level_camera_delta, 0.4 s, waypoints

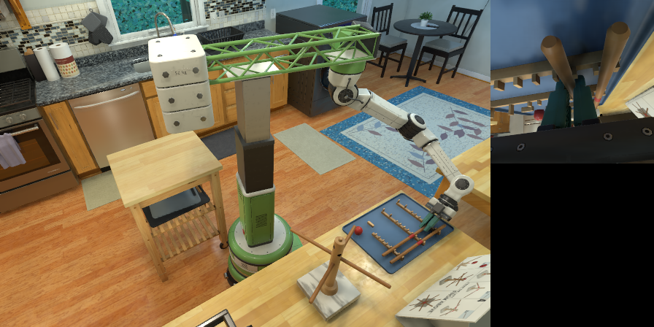R 709 1026 793, -58 74 -34, 50 0 -86, 11. Base. Camera 1053, -3 63 78, 100 5 0

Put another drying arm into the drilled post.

R422384471501461499489
